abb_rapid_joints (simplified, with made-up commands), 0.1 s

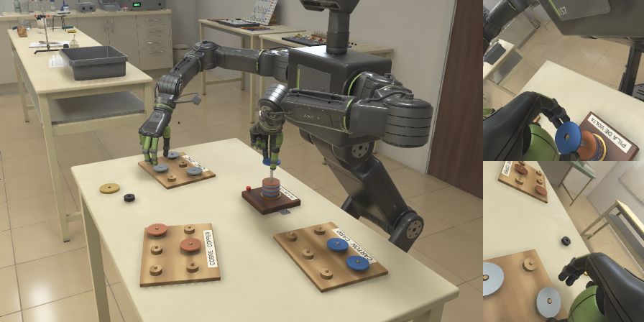R joints 95 57 -103 105 82 -42 12, 515 -195 58, 3 2 -100, 77 64 3, 56, tips 15 11 124, 24 82 125, 6 82 125, -10 40 66, -22 39 59. L joints 102 57 -98 125 126 -61 -51, 305 115 123, -1 -3 -100, 34 94 -3, 41, tips 16 -18 124, 23 -74 125, 6 -74 125, -10 -41 60, -21 -40 54. Torso joints 409. Base. Camera 907 1089 605, -43 -81 -39, -89 46 0
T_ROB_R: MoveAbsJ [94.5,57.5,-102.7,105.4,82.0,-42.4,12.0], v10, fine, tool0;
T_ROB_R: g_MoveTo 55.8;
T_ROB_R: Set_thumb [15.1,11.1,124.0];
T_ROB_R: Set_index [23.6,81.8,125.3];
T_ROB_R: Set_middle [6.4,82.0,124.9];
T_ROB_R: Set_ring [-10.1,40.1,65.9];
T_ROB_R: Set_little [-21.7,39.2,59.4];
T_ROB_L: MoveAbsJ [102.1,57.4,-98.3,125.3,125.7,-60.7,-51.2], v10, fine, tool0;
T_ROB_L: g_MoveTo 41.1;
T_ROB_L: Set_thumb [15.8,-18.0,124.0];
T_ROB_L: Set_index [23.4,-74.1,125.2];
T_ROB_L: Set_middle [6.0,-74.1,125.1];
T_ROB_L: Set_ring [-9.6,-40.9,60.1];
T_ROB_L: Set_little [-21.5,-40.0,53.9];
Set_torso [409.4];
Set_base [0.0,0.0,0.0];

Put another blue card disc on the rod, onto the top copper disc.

T_ROB_R: MoveAbsJ [93.7,57.4,-102.9,105.5,81.0,-41.7,12.5], v40, fine, tool0;
T_ROB_R: Set_thumb [15.1,11.4,124.0];
T_ROB_R: Set_index [23.5,81.3,125.3];
T_ROB_R: Set_middle [6.3,82.1,124.9];
T_ROB_R: Set_ring [-10.2,40.1,65.6];
T_ROB_R: Set_little [-21.2,39.2,59.0];
T_ROB_L: MoveAbsJ [101.2,57.5,-98.7,125.3,124.8,-60.2,-51.6], v40, fine, tool0;
T_ROB_L: g_MoveTo 26.1;
T_ROB_L: Set_thumb [15.1,-22.8,123.7];
T_ROB_L: Set_index [23.8,-71.0,124.6];
T_ROB_L: Set_middle [6.0,-71.3,124.6];
T_ROB_L: Set_ring [-9.7,-41.0,61.0];
T_ROB_L: Set_little [-21.3,-40.0,53.8];
Set_base [0.1,0.0,0.0];
